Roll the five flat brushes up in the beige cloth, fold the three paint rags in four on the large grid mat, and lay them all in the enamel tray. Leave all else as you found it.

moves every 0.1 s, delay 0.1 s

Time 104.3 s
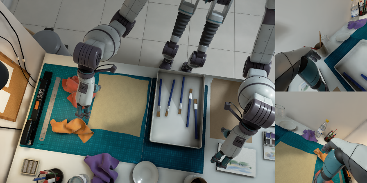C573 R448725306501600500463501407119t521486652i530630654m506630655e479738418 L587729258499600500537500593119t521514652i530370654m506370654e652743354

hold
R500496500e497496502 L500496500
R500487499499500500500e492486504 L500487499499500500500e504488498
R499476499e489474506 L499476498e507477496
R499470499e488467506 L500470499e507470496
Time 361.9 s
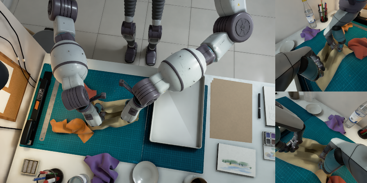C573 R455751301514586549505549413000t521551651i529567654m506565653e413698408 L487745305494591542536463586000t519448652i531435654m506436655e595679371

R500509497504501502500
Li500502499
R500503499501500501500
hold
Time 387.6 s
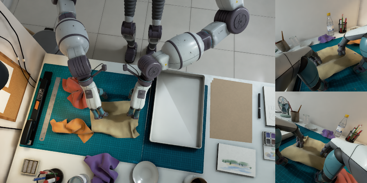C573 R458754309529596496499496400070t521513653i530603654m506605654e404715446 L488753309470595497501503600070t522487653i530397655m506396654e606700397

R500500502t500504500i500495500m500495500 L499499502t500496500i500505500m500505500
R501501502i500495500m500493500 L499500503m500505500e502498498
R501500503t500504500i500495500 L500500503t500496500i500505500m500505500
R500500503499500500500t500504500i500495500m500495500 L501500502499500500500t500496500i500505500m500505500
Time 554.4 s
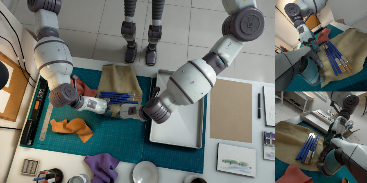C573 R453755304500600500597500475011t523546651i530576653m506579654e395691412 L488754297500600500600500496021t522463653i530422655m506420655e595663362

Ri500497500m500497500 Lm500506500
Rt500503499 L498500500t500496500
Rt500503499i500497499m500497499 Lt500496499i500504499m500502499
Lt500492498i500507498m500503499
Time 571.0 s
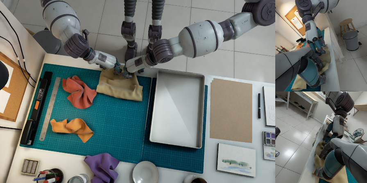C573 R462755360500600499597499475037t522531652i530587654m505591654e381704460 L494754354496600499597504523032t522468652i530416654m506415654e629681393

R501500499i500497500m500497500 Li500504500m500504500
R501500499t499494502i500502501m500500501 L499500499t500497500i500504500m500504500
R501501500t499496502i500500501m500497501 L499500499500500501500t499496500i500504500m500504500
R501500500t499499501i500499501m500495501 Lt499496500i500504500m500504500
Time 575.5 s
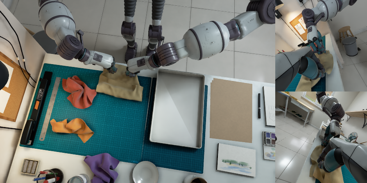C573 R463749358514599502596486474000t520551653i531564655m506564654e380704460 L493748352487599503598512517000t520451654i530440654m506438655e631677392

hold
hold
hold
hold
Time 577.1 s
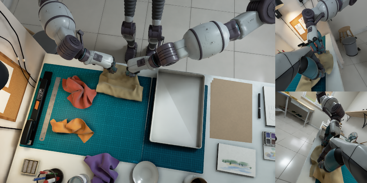C573 R463749358514599502596486474000t519552652i531565654m506564654e380704460 L493747352487599503598512517000t520451654i530440654m506438655e631677392

R499491496502500500500 L500491495502500500500
R499492496502500500500 L500491495502500499500
R498491496502500500500 L500491496502500499500
R499491496502500499500 L500491496502500500500
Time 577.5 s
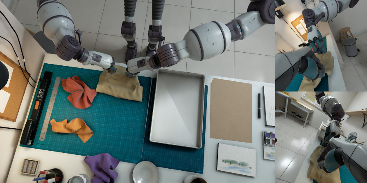C573 R462745357514599504596487474000t519551652i531565654m506564654e380703457 L493744351487599505598512518000t520451654i530440654m506438655e631675390

R499491496502500499500 L500492496502500500500
Rt502503500 L500494497
R500498499i499498500
hold
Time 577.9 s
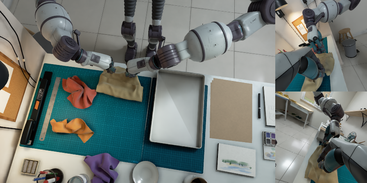C573 R462742355515599506596487474000t519551652i531565654m506564654e380702455 L494740349488599508598511518000t520451654i530440654m506438655e631673389

hold
Rt501502499i500499499
hold
hold
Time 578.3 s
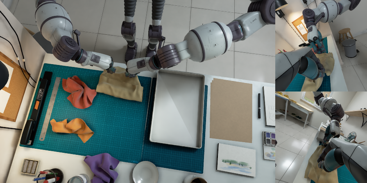C573 R462742355515599507596487474000t520551653i530564655m506564654e380702455 L494740349488599508598511518000t520451654i530440654m506438655e631673388

Rt501503499
hold
hold
hold
hold
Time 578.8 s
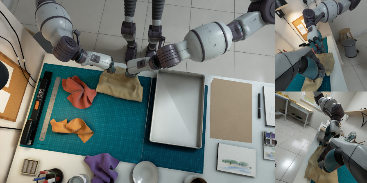C573 R462742355515599507596487474000t520551652i530565654m506564654e380702455 L494740349488599508598511518000t520451654i530440654m506438655e631673388

hold
Ri500498499
hold
Ri500498500
R500500502500503500500i500499500 L500499499
R502500506498508498500t501499500i500502500m500502500 L499497498501500500500
R503500509497513497500t501496500i500504500m500504500 L499496497
R503500510496515496500t501491501i500509501m500508501 L499495496501499500500
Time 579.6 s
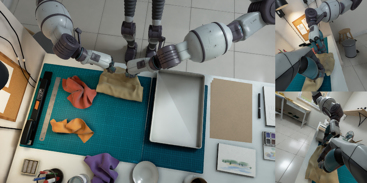C573 R462742356516598505594486469000t520551652i531565655m506564654e379702458 L493740348488599508598511518000t520451654i530440654m506438655e630673388

R504500510496516496500t501496500i499504500m500504500 L499495496501499499500
R504500510496515496500t501495500i499504500m500505500 L499496496502499499500
R504500510496515496500 L499496496502499499500
R503500509496515496500t501495501i500505500m500506500 L499496495
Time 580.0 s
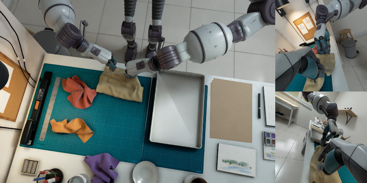C573 R464741360522597495583478448007t521544653i530572655m506571654e379705472 L493738347489599510598509519000t520451654i530440654m506438655e629673387

R504501510496515496500t500497501i500502500m500503500 L498495496501499500500
R505501510496515496500t500495500i500505500m500505500 L499496496502499500500
R506501509495516496500t500498500i500502500m500502500e522514540 L499496496
R508503506494516496500t500495500i500505500m500505500e531518540 L499496496501499499500
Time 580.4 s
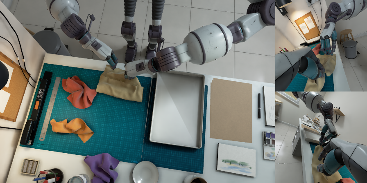C573 R466742363526595485568471433016t521539653i530576655m506577654e382707486 L492736345489599512597509521000t520451654i530440654m506438655e628672386

R510505505493516496500t500498500i500502500m500501500e538520540 L498496497501498499500
R511505504493516496500t500496500i500504500m500504500e545520539 L498496496
R510505504493516496500t500498500i500502500m500502500e552520539 L498497496501499500500
R511504503493516496500t500495500i500505500m500505500 L498496495502499500500
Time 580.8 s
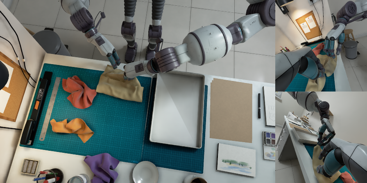C573 R469743365527592471549461422024t521536653i530580655m506580654e397715502 L492735344489598514597507523000t520451654i530440654m506438655e627672384

R511506503494516497500t500498500i500502500m500502500 L498497496
R511506503493516497500t500495500i500504500m500504500 L498496495501499500500
R511505503493516497500t500498500i500501500m500502500 L498497495501499499500
R512506503493516496500t500495500i500505500m500505500 L498497496502499499500
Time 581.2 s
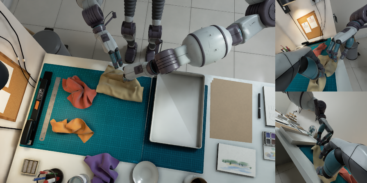C573 R473745365524587457528451417032t521532653i530584655m506584654e421722517 L491733342489598516597507524000t520451654i530440654m506438655e626671383

R510504502495514497500t500493500i500507500m500507500e560502523 L498497497
R506503502497508499500t500492500i500508500m500508500e533500512
Rm500505500e512500504
hold
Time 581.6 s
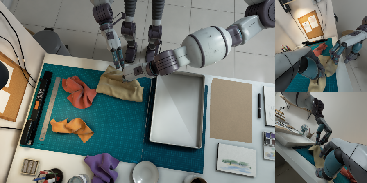C573 R476746366519584449514446417045t521525653i530591655m505591654e443723527 L490732341490598517597506525000t520451654i530440654m506438655e625671382

R500500499
hold
hold
hold
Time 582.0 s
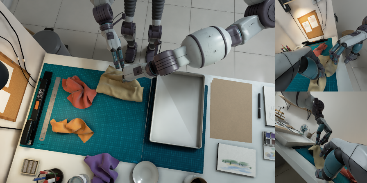C573 R476746366519583448514445417050t521523653i530593655m505593655e444723527 L490732341490598517597506525000t520451654i530440654m506438655e625671382

R496499499503494502500 L501502502499500501500
R493499498505488504500 L502504503498500502500
R490498497506485504500 L502506504498499502500
R490499498506485504500 L501505504498499502500
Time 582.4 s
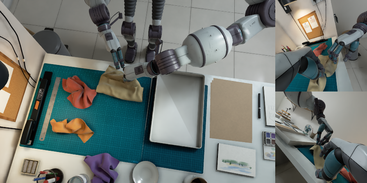C573 R475746365520586452522449417050t521523653i530593655m505593655e434723523 L491733341488598516597507525000t520451654i530440654m506438655e626672383

R491498498506485505500 L502505504497500502500
R491498498506485505500 L504505504497500502500
R491498498507485504500 L504506504498500502500
R490498498507485504500 L503505504498500503500
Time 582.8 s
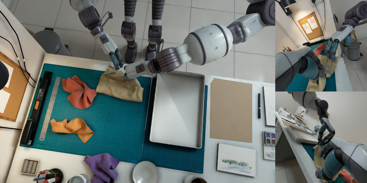C573 R471745365523591466545459421050t521523653i530593655m505593655e407718510 L492736343485598512596511525000t520451654i530440654m506438655e628673386

R491498498507485504500e453479463 L502505504498500503500
R492499497506485505500 L502506504498499502500
R494500496505485506500 L503507504498499502500
R497502494505485506500i500501500m500501500 L503507504497500503500
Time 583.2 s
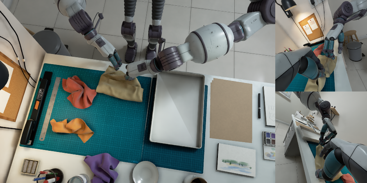C573 R468745365522595478563469429050t521523653i530593655m505593655e388710495 L492738345482598509595515526000t520451654i530440654m506438655e631674389

R499503493505486506500t501499500 L503507505498500503500
R499503493505486507500 L502507505498500503500
R499503493504485507500t500499500i500501500m500501500 L502508505498500503500
R499503493504485507500t500498500i500501500 L502508505498500503500
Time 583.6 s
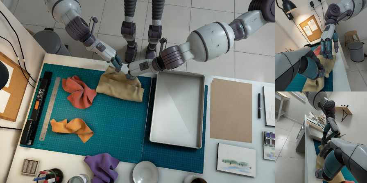C573 R467746363516598488579480442051t522522653i530594655m505594655e379705481 L493741346478597505595520525000t520451654i530440654m506438655e633676392

R499503493504486507500 L503508505498499503500
R499503493504486507500i500501500m500501500 L503507504498499503500
R499503493504486507500 L503507505498500504500
R500504494504487507500 L502507505498500503500e505500505
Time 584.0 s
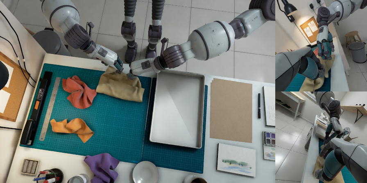C573 R466748360508600495591491459054t521521653i530595655m505595655e377702467 L494744348474596503594525525000t520451654i530440654m506438655e635677396

R500507496503492505500 L501504503498500502500
R501510498 L500501501
R501511500501499501500
R500511500t500501500i500499500m500499500
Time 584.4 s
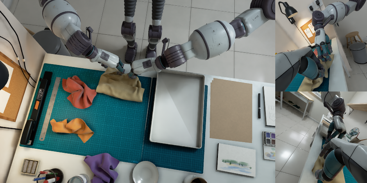C573 R466751359502600499595498468054t521521653i530595655m505596655e378702458 L494746349471596501593528525000t520451654i530440654m506438655e637677398

R500511500500500501500
R500511500
R501506500
R500503500
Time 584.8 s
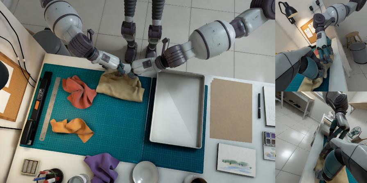C573 R466755359501600499595499468053t521521653i530595655m506595654e379703458 L494745349471596501593528525000t520451654i530440654m506438655e637677398

hold
hold
R499502500t500502500i500498500m500499501
R498502501m500500501
Rt500507499i500495499m500498500
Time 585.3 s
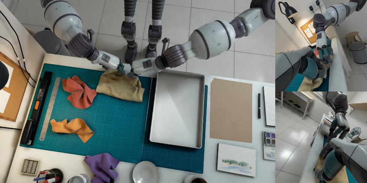C573 R466755359502600499595498468051t521522653i530594655m506594654e379703459 L494745349471596501593528525000t520451654i530440654m506438655e637677398

R497502501t501511498i500493499m500496499
R497502501t501511498i500493499m500495499
R497502501t500508499i500494499m500495499
R497501501t500505500i500496500m500495500
